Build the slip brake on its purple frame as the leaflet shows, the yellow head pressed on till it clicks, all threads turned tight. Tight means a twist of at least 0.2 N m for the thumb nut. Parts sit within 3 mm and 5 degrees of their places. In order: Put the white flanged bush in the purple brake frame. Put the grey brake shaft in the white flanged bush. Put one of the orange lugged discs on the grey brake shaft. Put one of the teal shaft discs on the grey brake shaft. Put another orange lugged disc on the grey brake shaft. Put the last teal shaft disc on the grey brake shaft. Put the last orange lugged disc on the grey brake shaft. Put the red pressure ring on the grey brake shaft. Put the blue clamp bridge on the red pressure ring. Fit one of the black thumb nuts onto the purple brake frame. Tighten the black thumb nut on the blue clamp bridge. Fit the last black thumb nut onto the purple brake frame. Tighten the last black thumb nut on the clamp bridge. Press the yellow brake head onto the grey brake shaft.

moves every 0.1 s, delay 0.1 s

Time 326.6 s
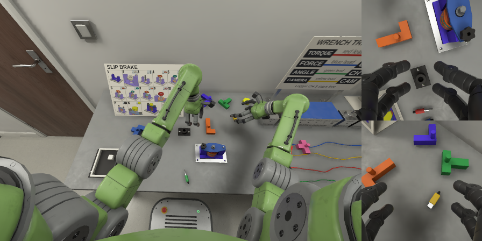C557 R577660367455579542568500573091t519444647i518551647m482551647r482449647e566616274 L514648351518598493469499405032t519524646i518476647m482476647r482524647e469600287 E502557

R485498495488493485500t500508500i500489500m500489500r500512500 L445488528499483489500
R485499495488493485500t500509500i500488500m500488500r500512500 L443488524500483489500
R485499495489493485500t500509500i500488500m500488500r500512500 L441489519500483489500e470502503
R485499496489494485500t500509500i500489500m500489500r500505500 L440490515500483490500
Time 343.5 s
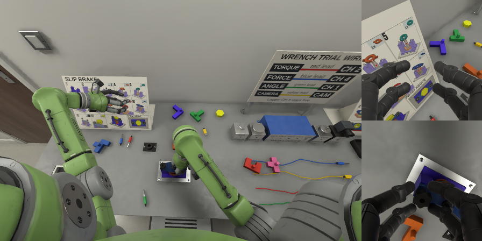C557 R503664298500600500416500446017t519484646i518516647m482516647r482484647e550624241 L433631362557564552568500427032t519524646i518476647m482476647r482524647e438608266 E502557

R500500498500448500500
R500500499500448500500
R501499499500448500500
R501499499501447500500
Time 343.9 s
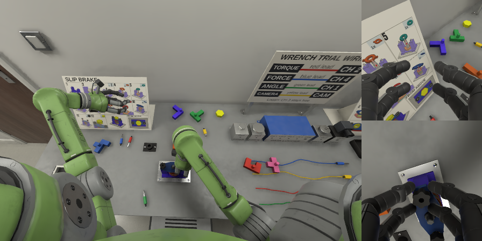C557 R503664298499600500478500402017t519484646i518517647m482516647r482484647e550626242 L433631362557564552568500427032t519524646i518476647m482476647r482524647e438609266 E502557

R501500499501448500500
R500500499500450499500
R500500499500456499500
R501499499500466500500
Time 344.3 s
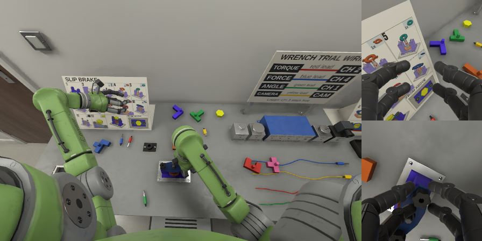C557 R503664298500600500553500415017t519484646i518517647m482516647r482484647e549629243 L433631362557564552568500427032t519524646i518476647m482476647r482524647e438609266 E502557

R501499499500481500500
R501500499500493500500
hold
Re506481493
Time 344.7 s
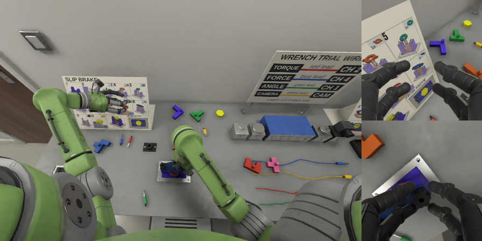C557 R503664298500600500578500437017t519484646i518517647m482516647r482484647e549629243 L433631362557564552568500427032t519524646i518476647m482476647r482524647e438609266 E502557

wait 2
Rt500502500i500497500m500497500r500503500
Rt500504500i500495500m500494500r500505500
Rt500504500i500495500r500505500
Rt500504501i500495500m500494500r500505500
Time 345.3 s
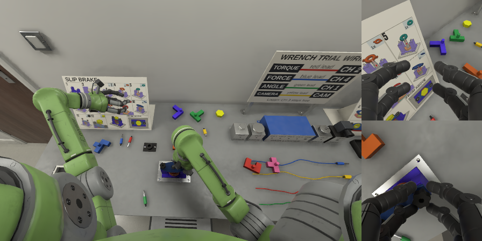C557 R503664298500600500578500437011t519487646i518513647m482513647r482487647e549629243 L433631362557564552568500427032t519524646i518476647m482476647r482524647e438609266 E502557

Rt500504501i500495500m500494500r500506500
Rt500505500i500495500m500494500r500506500
R500499499500502500500t500506499i500494499m500499499r500507499
R501500499500513500500t500504498i500496498m500494497r500506497e502493497 Le500501500
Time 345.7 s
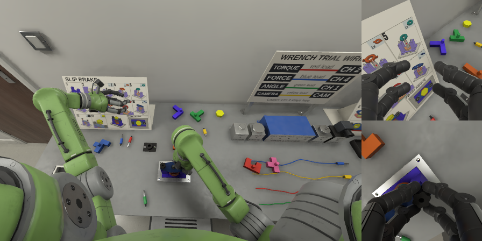C557 R503664298500600500577500437001t519492647i518508647m482509648r482491648e549629243 L433631362557564552568500427032t519524646i518476647m482476647r482524647e438609266 E502557

R501500499500527500500t500506496i500491495m500488494r500510494
R501499499501539500500t500508495i500489494m500485493r500512493
R501499499501547500500t500510496i500487494m500484493r500514494
R501498499500550501500t500510496i500486494m500484493r500515493
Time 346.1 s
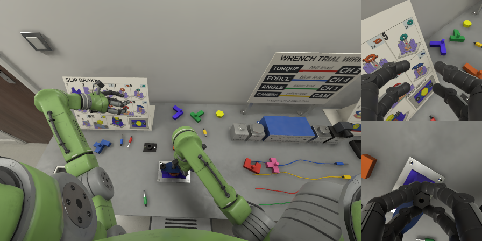C557 R503665298500600500542500409000t519494645i518505645m482506646r482494646e550627242 L433632362557564552568500427032t519524646i518476647m482476647r482524647e438610266 E502557

R501498500500551501500i500488494m500485493
R501498500500552500500t499508496i500488494r500514493
R501498499501552500500i500487493
R501498499501551500500
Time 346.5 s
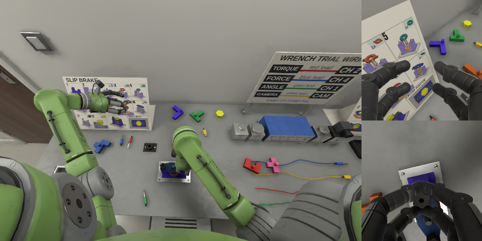C557 R503665298500600500467500406000t519497645i518503645m482504645r482496645e551622241 L433632362557564552568500427032t519524646i518476647m482476647r482524647e438610266 E502557

R501498499500550500500e500497499
R502498499500551501500e500501500
R502498499500551501500e500502500
R501498499500551500500t499508496e500500500
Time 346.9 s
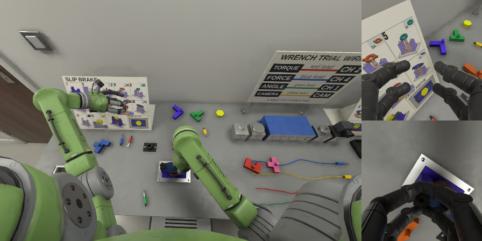C557 R503664298500600500411500455000t519497645i518503645m482504646r482497645e552619240 L433631362557564552568500427032t519524646i518476647m482476647r482524647e438610266 E502557

R501498499500551500500m500485492e500499500
R501498499500551500500e500500500
R501498499500552500500
R501498499500551501500e500499499 Le500499500
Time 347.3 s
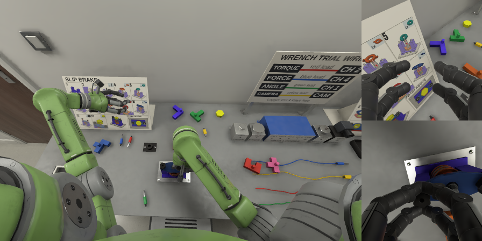C557 R503664298500600500404500530000t519497645i518504645m482503645r482497645e551619240 L433631362557564552568500427032t519524646i518476647m482476647r482524647e438609266 E502557

R501498499500551501500e500502500
R501498499500551500500e500502500
R501498499500551500500e500498500
R501498499500551500500e500499500
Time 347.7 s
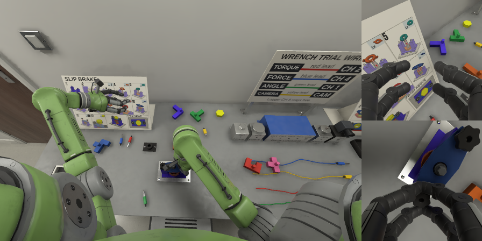C557 R503664298500600500452500588000t519497645i518503645m482503645r482497645e551619240 L433630362557564552568500427032t519524646i518476647m482476647r482524647e438609266 E502557

R501498499500551500500e500500500
R501498498500551500500m500486493e500499499
R501498498500550500500e501499499
R501498499501543500500t499503498i500493496m500492495r500507496e500499500
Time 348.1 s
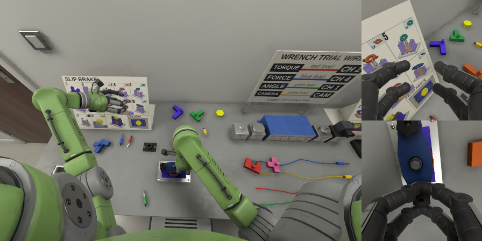C557 R503664298500600500526500597000t519497645i518503645m482503646r482497645e551619240 L433631361557564552568500427032t519524646i518476647m482476647r482524647e438609265 E502557

R501498499501534500500t499494500i500504499m500504499r500496499
R501498498500519500500t499488501i500512501m500513501r500488501e500500500 Le500499500
R501499498500504500500t499487502i500514503m500513502r500487502
R501499499500487500500t499489502i500513503m500513502r500488502 L501499499
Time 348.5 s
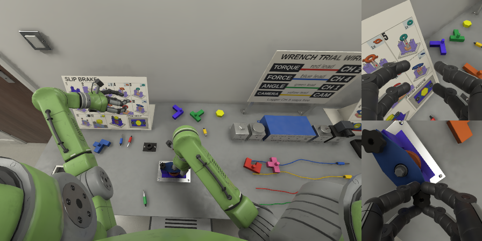C557 R503663298500600500562500578005t519488646i518509645m482510645r482490645e551618240 L433630362557564552568500427032t519524646i518476647m482476647r482524647e438608266 E502557

R501500499500472500500t500497501i500507501m500506501
R501500499500459500500i500501500m500501500r500499500
R500500499500450500500t500502500
R500500499500447500500
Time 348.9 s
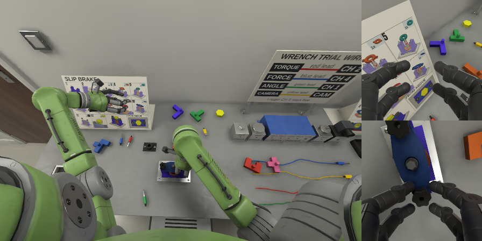C557 R503663298500600500520500598019t518483647i518518647m482518647r482482647e551620240 L433630362557564552568500427032t519524646i518476647m482476647r482524647e438608266 E502557

R500499499500447500500i500499500m500499500r500501500
R501500499500446500500e499502501
R501500499500446500500
R501500499500446500500e500500500
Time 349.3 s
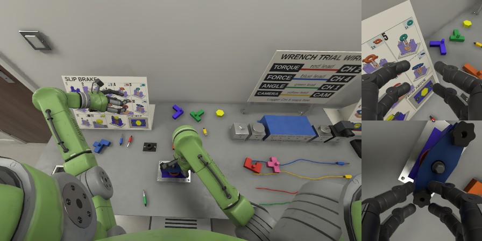C557 R503664298500600500443500582017t518484647i518517647m482517647r482483647e551623241 L433631362557564552568500427032t519524646i518476647m482476647r482524647e438608266 E502557

R500500499500446500500
R500499499500446500500e500500500
R501499499501446500500e500500500
R501499499501446500500e500499500
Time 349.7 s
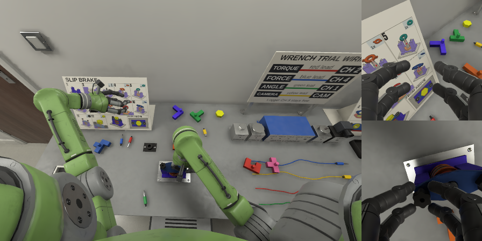C557 R503665298499600500401499515017t518484647i518517647m482517647r482483647e550625241 L433632362557564552568500427032t519524646i518476647m482476647r482524647e438609266 E502557

R501500499500446499500e500499500
R500500499500447499500e500497500 Le500500500
R500500499500446500500
R501500499500446500500
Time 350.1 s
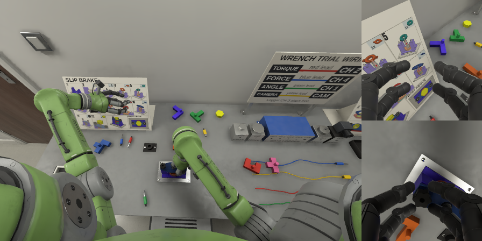C557 R503665298500600500421500439017t518484647i518517647m482517647r482483647e550624241 L433632362557564552568500427032t519524646i518476647m482476647r482524647e438609266 E502557

R501499499501446500500
R500499499501446500500
R500499499500447500500
R501500499500447500500
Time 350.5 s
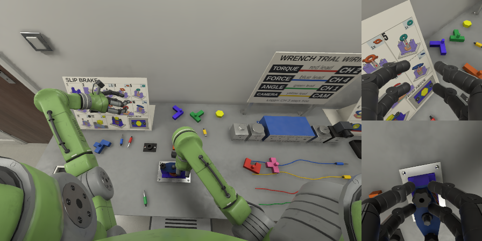C557 R503665298500600500490500400017t518484647i518517647m482517647r482483647e550628242 L433632362557564552568500427032t519524646i518476647m482476647r482524647e438609266 E502557

R501500499500446500500
R500499499501446500500
R500499499501446500500
R501500499500446499500
